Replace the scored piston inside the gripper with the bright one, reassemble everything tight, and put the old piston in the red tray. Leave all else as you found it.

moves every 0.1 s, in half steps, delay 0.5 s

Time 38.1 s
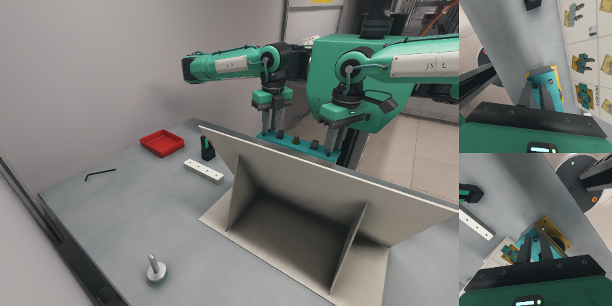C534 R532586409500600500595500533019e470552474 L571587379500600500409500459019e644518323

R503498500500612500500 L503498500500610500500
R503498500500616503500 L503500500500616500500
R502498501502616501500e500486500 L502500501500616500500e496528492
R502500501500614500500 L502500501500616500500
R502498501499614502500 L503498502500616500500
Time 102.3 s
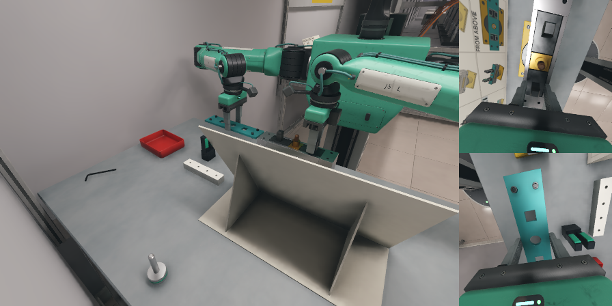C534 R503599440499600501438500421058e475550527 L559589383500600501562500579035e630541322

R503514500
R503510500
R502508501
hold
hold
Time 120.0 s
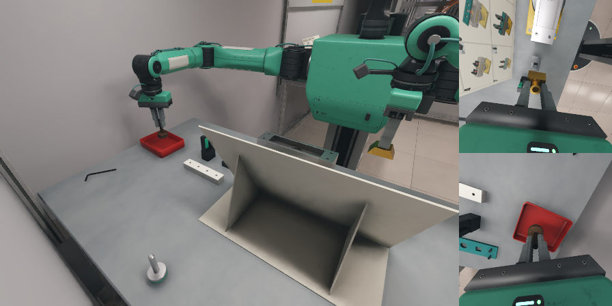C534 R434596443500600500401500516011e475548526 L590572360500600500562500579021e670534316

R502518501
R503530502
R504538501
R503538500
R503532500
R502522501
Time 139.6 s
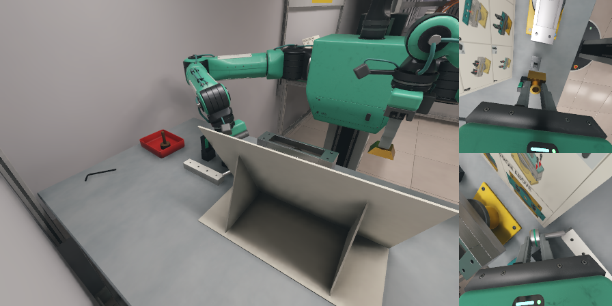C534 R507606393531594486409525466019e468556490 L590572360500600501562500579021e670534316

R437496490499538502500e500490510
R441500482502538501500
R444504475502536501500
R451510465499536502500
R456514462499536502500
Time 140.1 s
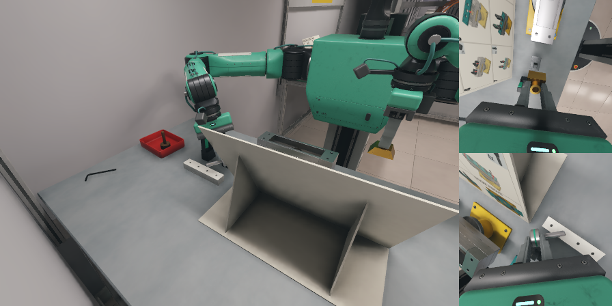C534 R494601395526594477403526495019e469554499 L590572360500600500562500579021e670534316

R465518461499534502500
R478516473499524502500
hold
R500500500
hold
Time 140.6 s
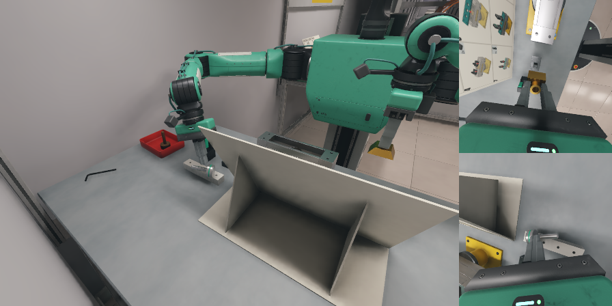C534 R479603388517594470407525528000e469553498 L590572360500600500562500579021e670534316

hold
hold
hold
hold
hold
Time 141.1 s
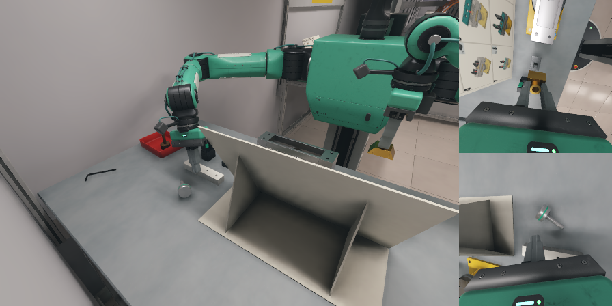C534 R474606384512594468412525540000e468554494 L590572360500600500562500579021e670534316

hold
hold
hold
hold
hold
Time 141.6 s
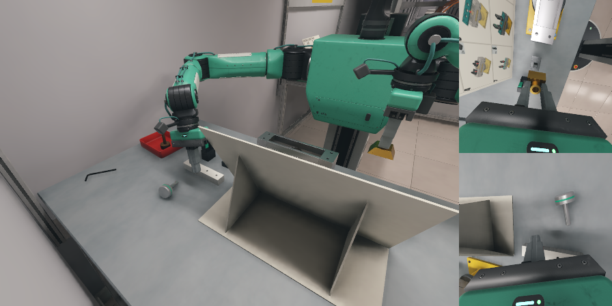C534 R474606384512594468412525540000e468554494 L590572360500600500562500579021e670534316

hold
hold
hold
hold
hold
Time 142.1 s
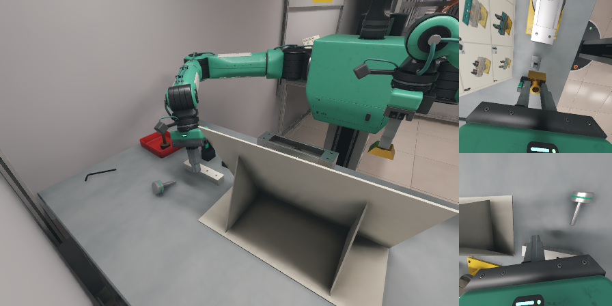C534 R474606384512594468412525540000e468554494 L590572360500600500562500579021e670534316

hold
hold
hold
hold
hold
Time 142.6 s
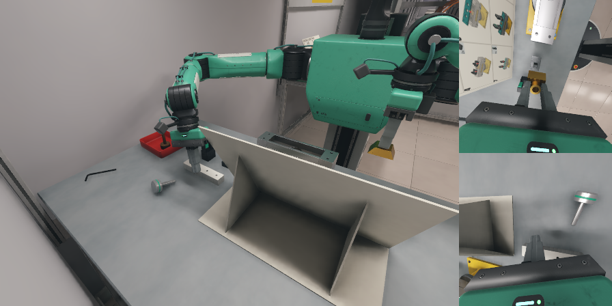C534 R474606384512594468412525540000e468554494 L590572360500600500562500579021e670534316

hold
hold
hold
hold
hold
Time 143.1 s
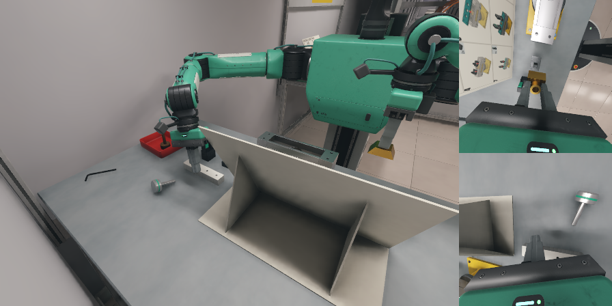C534 R474606384512594468412525540000e468554494 L590572360500600500562500579021e670534316

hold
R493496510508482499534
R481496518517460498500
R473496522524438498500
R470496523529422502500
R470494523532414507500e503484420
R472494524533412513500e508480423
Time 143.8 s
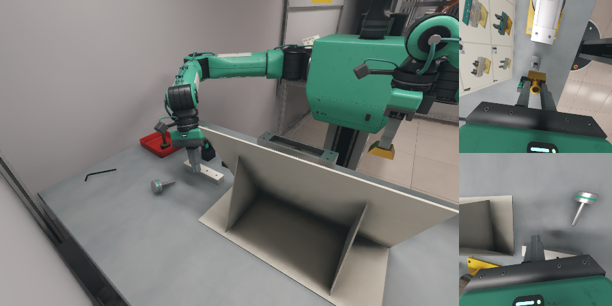C534 R474606384512594468411525539000e468554494 L590572360500600500562500579021e670534316

R470492523531412519500e509478432
R469494521527412523500e509480449
R465494519522410527500e507476465
R465496516518410529500e504478485
R463494512513412533500e500480503
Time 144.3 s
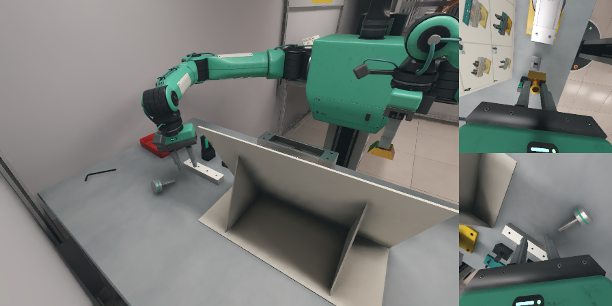C534 R466605390519598503403520484034e469553482 L589572360500600500562500579021e670534316

R464496508509410534500e497484520
R467502497505410534500e495492536
R470506487497410533500e494496544
R476514479493408532500
R485516473489410532500
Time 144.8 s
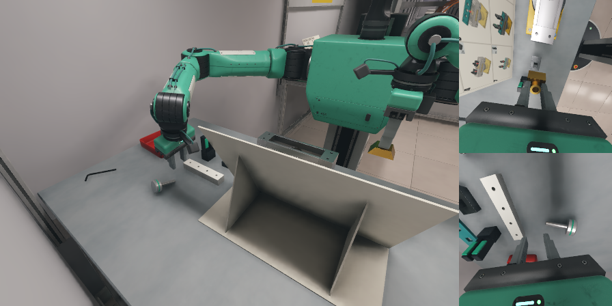C534 R457605394483595526441511420034e470547472 L590572360500600501562500579021e670534316

R493518472485418526500
R499518474484428521500
R501514478487446513500
R502510484490464507500
R503506490493482502500
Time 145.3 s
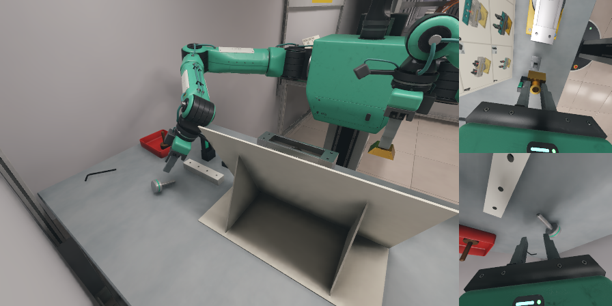C534 R449607391444582494517504401034e469544483 L590572360500600501562500579021e670534316

R501504496
R501500498
hold
hold
R502508501
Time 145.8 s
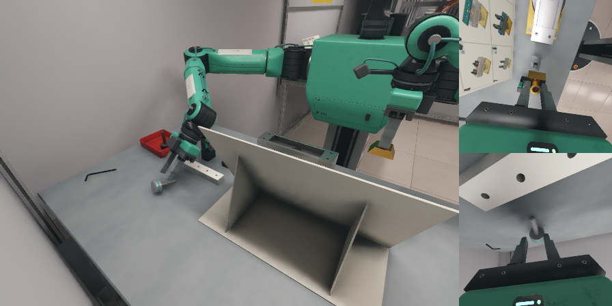C534 R448611385445571457562500422034e469549498 L590572360500600500562500579021e670534316

R501518498
R500526497e498506489
R500528497e498506489
R500522500e500504487
R502514501e499506492
R502504501
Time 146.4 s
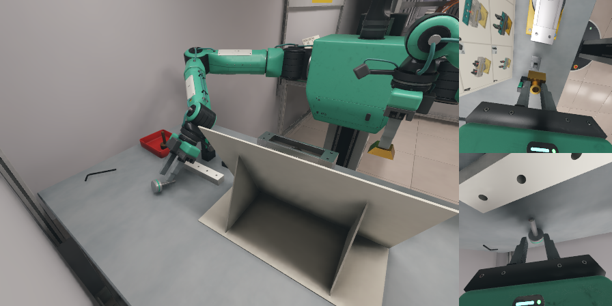C534 R448612385445571456563500422034e469550499 L590572360500600500562500579021e670534316

R502502501
hold
hold
R502498501499500502466
hold
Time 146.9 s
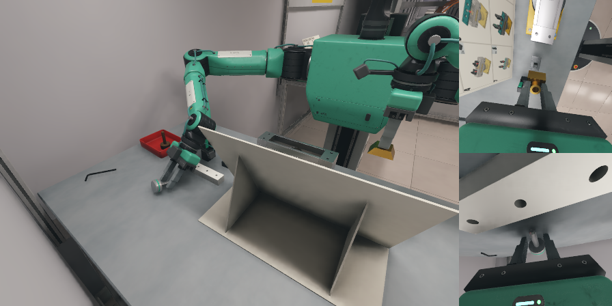C534 R448619384445571456563500422034e469551496 L590572360500600501562500579021e670534316

hold
hold
hold
hold
R502490501
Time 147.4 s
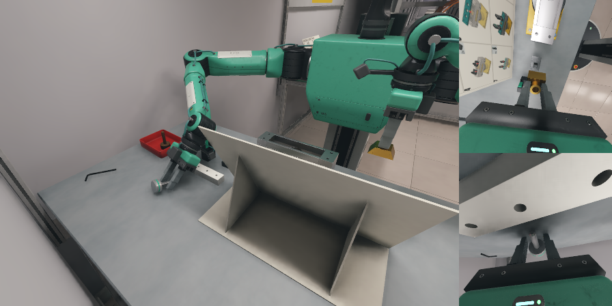C534 R448619384445571455563500422031e469552496 L590572360500600501562500579021e670534316

R502480501
R502468501
R503462500501500498500
R504458501504504495500
R508456503507510490500
R515450507512516484500
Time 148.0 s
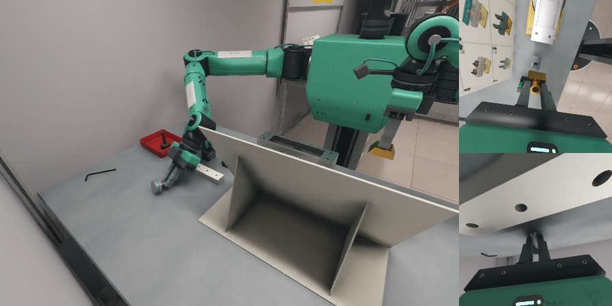C534 R448618384445571455563500422011e469552497 L590572360500600501562500579021e670534316

R524444511517520478500
R535442517517522475500
R543444520517522475500
R549448522515522474500e504466475
R554452521513522473500
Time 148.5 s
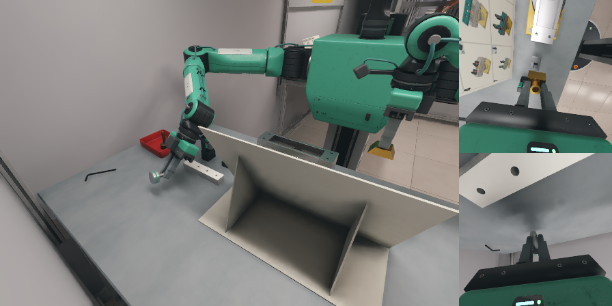C534 R448609385447575461559499419011e469548497 L590572360500600500562500579021e670534316

R557456521513524473500
R559458522512524471500
R560462520509524472500
R560464520509522472500
R564468519509522472500
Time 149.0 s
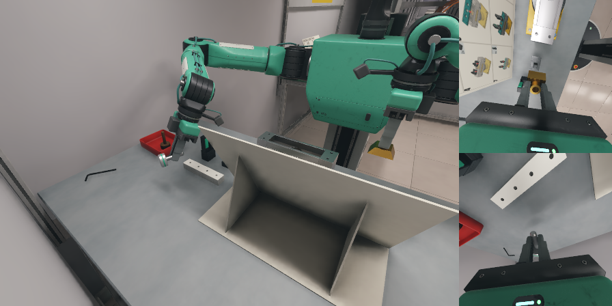C534 R458595389461590481542499409011e469540492 L590572360500600500562500579021e670534316

R565468517507522470500
R566472515506524469500e502490494
R567472514503524470500
R569474512503522470500
R570476511501522468500
